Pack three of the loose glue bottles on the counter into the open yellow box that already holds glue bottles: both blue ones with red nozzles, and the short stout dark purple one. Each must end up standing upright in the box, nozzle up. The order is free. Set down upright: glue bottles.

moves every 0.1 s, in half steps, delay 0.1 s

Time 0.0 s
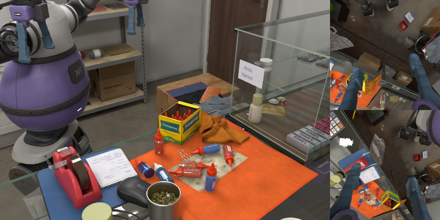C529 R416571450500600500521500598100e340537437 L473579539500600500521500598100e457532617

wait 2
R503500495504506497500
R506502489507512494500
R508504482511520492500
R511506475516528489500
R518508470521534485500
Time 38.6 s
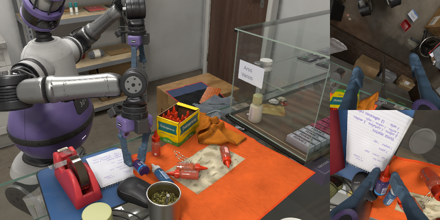C529 R480637419497597478581516557022e402591434 L474615539500600500521500598100e457568617

Le512516500
Le525534501
Le530544498
Le530546496
Le527548492
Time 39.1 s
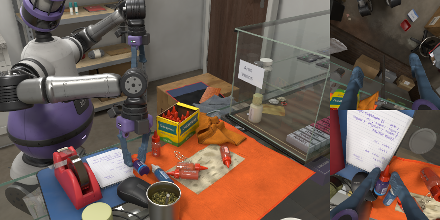C529 R480637419497597478581516557022e402591434 L474615539500600500521500598100e461574617

L500500498498498500460e523544493
L506498491491486506460e516532501
L511496485484476510460
L515496483482472510460
L516496480482472510460
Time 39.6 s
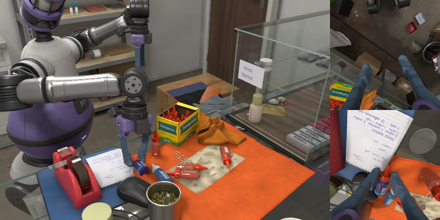C529 R480637419497597478581516557022e402591434 L475614537496600491509509599060e466584617

L518498478480472510460
L520498477480470510480
L521498475480472510500
L523500473480472510500
L525502472480472512500
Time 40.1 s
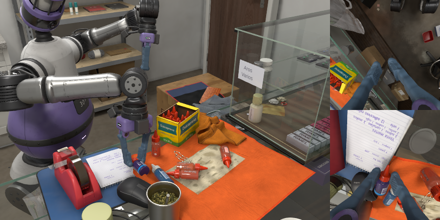C529 R479637419497597478581516557022e402591434 L481614530491595471480527594016e468587619

L527500472480472510500
L529502472480472510500
L529502472480470510500
L530504469480470510500
L532504467482472510500
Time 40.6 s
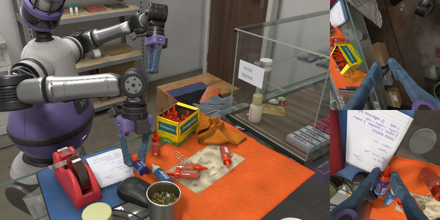C529 R480637419497597478581516557022e402591434 L489614522492587451452539578016e470592621

L532504467482472510500
L532504467480472510500
L534504466480472510500
L536506466480472510500
L534508466480470510500
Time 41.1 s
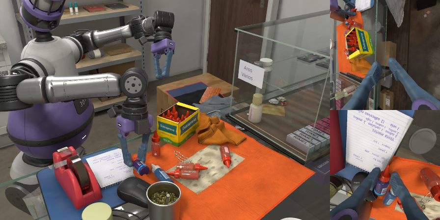C529 R480637419497597478581516557022e402591434 L498615513499576435429545554016e472597620

L534508466480470510500
L536508466480472510500
L536508466480472510500
L536508466482472510500
L536508468482470510500
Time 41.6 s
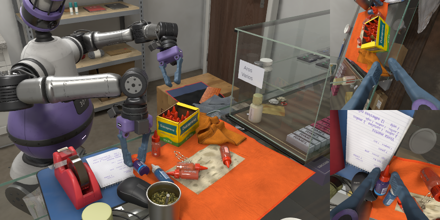C529 R480637419497597478581516557022e402591434 L508618503511563423413544523016e473602618

L534510468480470510500e500504488
L534510468480472510500
L536510468479472508500
L534512468482470510500
L535510470482470510500
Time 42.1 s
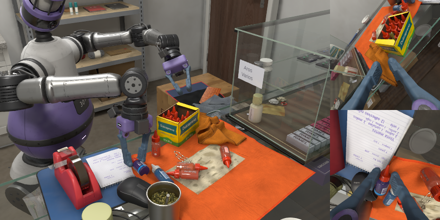C529 R480637419497597478581516557022e402591434 L517621494527550418407536491016e472604613

L533510471480472510500
L531512473480472510500
L531514473480470510500
L531512473480470510500
L530512475480470510500
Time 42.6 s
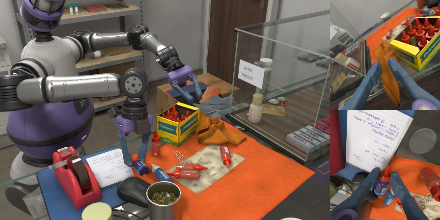C529 R479637419497597478581516557022e402591434 L526624486546539420411522460016e470605605

L528514478482470510500
L526514478480472512500
L528516476480470512500
L530518475482472510500
L527524474489484504500
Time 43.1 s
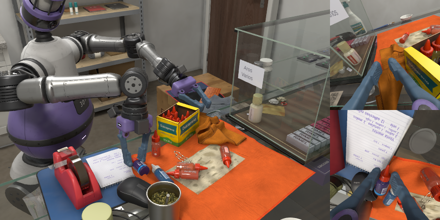C529 R480637419497597478581516557022e402591434 L534628479563531428424503435016e466610593

L524526477
L514514487500498500500
hold
hold
hold
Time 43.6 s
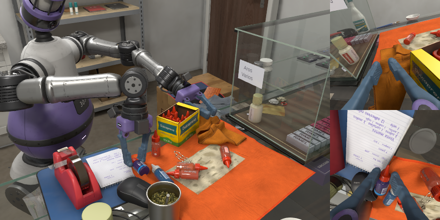C529 R479637419497597478581516557022e402591434 L538632476566529431427500431016e461615583

L504516497
L505530495
L505534495
L503528495
L502520498
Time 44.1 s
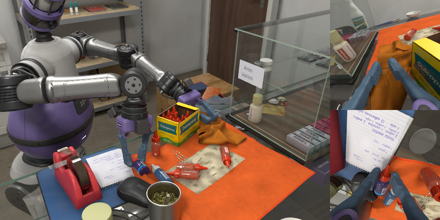C529 R480637419497597478581516557022e402591434 L539638475566529431428500431016e459618580

L500514500
L500508500
hold
hold
hold
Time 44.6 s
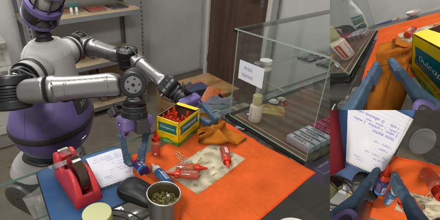C529 R479637419497597478581516557022e402591434 L539640475566529431428500431016e458620579

L500508500
R497500496
R492500493
R490500492
R492500491
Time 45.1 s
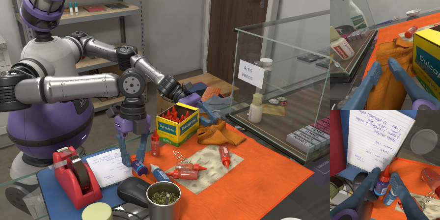C529 R478637419497597478581515557022e401591433 L539640475566529431427500431016e458620579

R495500495
hold
hold
hold
hold
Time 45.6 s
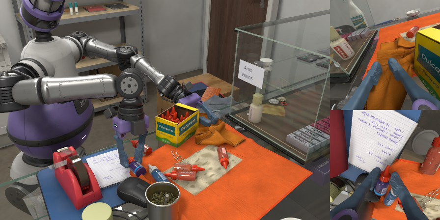C529 R477637418497598478581515557022e399591433 L539640474566529431427500431016e458620579

hold
hold
hold
hold
hold
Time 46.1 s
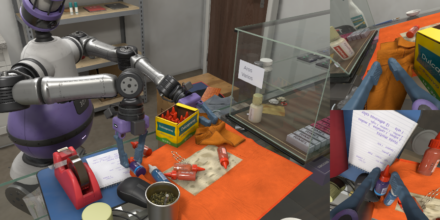C529 R477637418497598478581515557022e400591433 L539640474566529431427500431016e458620579

hold
R500502498 L500510500
R497502496
R495502495
R493500495
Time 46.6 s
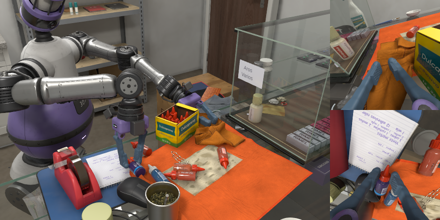C529 R477637418497598478581515557022e399591432 L539640474566528430427500431016e458620579

R492500493
R492500493
hold
hold
hold
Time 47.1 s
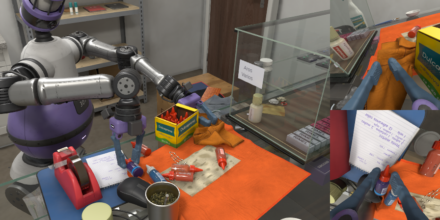C529 R476637417497598478581515557022e398591432 L539640474566528430427500431016e458620579

hold
hold
hold
hold
hold
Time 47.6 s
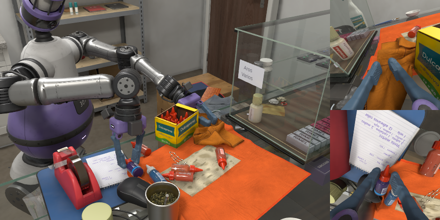C529 R476637417497598478581515557022e398591432 L539640474566528430427500431016e458620579

hold
hold
hold
hold
hold
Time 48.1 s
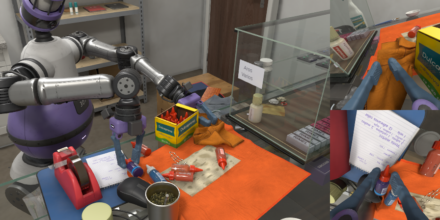C529 R476637417497598478581515557022e398591432 L539640474566528430427500431016e458620579

hold
hold
hold
hold
hold
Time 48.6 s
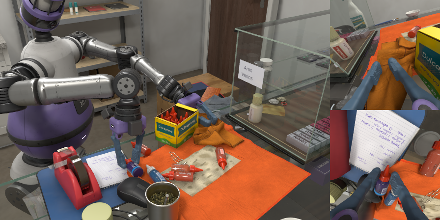C529 R476637417497598478581515557022e398591432 L539640474566528430427500431016e458620579

hold
hold
hold
hold
hold
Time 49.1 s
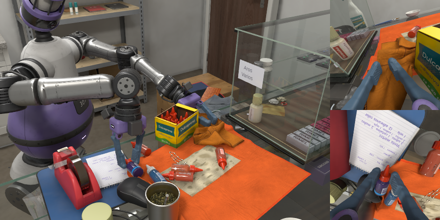C529 R476637417497598478581515557022e398591432 L539640474566528430427500431016e458620579

R495502495
R492502493
R492502491
R494502491
hold
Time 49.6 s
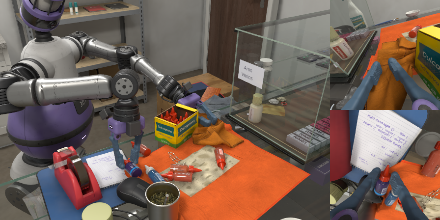C529 R475637417497598478581515557022e397591431 L539640474566528430427500431016e458620579

hold
R497502496
hold
hold
hold
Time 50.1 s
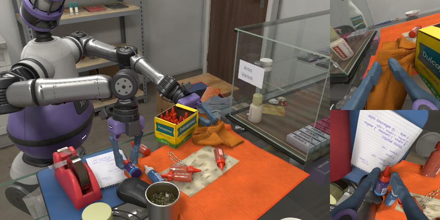C529 R474637417497598478581515557022e396591431 L539640474566528430427500432016e458620579

hold
hold
hold
hold
R500502498
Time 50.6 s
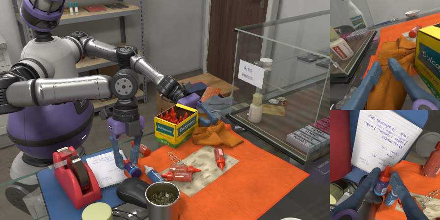C529 R474637417497598478581515557022e396591431 L539640474566528430427500432016e458620579

R504504499
R504504501
R504504501
R504502501
hold
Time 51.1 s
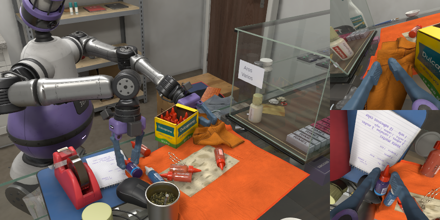C529 R475637417497598478581515557022e397591431 L539640474566528430427500431016e458620579

hold
hold
hold
hold
R502502498
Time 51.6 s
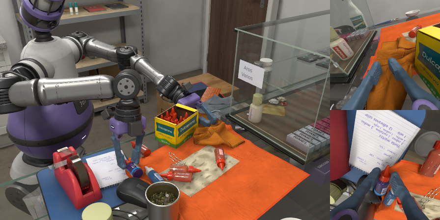C529 R475637417497597478581515557022e398591431 L539640474566528430427500431016e458620579

hold
hold
hold
hold
hold
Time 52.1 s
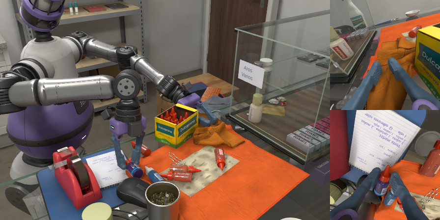C529 R476637417497597478581515557022e398591431 L539640474566528430427500431016e458620579

hold
hold
hold
hold
hold
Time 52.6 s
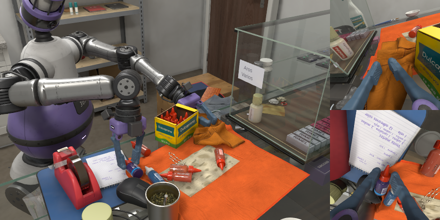C529 R476637417497597478581515557022e398591431 L539640474566528430427500431016e458620579

hold
hold
R502502498500500500510
R502502498500500500507
hold
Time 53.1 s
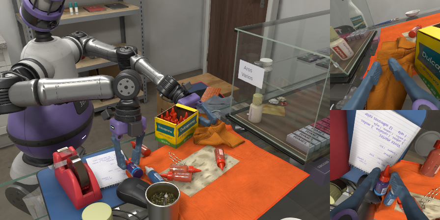C529 R476637417497598478581515557022e398591431 L539640474566528430427500431016e458620579

hold
hold
hold
hold
hold
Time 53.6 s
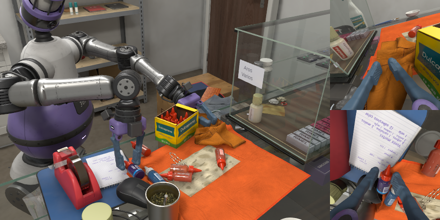C529 R475637417497597478581515557029e398592431 L539640474566528430427500431016e458620579

hold
L505508503
L505506505
L508506509
L511506512
